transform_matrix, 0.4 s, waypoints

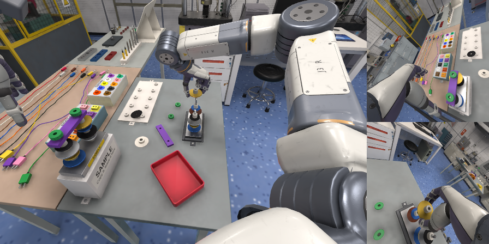R 544 -413 156, -1 -2 -100, -12 -99 2, 48, tips 15 15 124, 24 78 125, 6 78 125, -10 42 56, -22 42 51. L 523 63 329, 0 0 -100, -100 0 0, 96, tips 15 12 123, 21 -106 124, 4 -106 125, -13 -107 122, -28 -104 102. Base. Head -36 45. Camera 116 -48 538, 58 -42 -70, -58 -81 0
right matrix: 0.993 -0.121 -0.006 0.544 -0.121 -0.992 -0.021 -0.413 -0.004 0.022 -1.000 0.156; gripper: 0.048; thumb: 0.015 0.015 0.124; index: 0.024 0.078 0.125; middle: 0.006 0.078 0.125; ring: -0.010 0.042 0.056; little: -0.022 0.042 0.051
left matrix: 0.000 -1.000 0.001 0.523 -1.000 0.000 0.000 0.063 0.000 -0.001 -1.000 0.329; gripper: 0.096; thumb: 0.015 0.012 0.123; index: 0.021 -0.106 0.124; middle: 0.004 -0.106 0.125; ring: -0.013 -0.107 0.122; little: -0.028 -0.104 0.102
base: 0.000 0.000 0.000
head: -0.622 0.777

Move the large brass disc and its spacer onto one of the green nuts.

right matrix: 0.992 -0.124 -0.004 0.597 -0.124 -0.992 -0.022 -0.355 -0.001 0.023 -1.000 0.131; gripper: 0.033; thumb: 0.016 0.028 0.122; index: 0.023 0.070 0.124; middle: 0.006 0.070 0.124; ring: -0.010 0.043 0.056; little: -0.021 0.041 0.051
left matrix: 0.000 -1.000 0.000 0.524 -1.000 0.000 0.000 0.063 0.000 0.000 -1.000 0.328
